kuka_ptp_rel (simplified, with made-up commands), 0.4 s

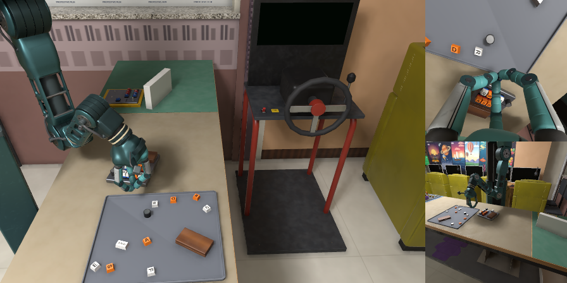R joints 80 1 134 23 -100 154, 173 -300 874, -1 -1 -100, -73 68 0, 5, tips 0 -5 151, 12 7 151, -12 7 151. Torso joints 650. Base. Camera -61 -949 1495, 50 64 -58, 79 -62 1

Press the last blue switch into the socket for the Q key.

PTP_REL {A1 -19.27, A2 -7.90, A3 8.84, A4 -0.23, A5 -0.68, A6 0.69}
GRIP(0.0)
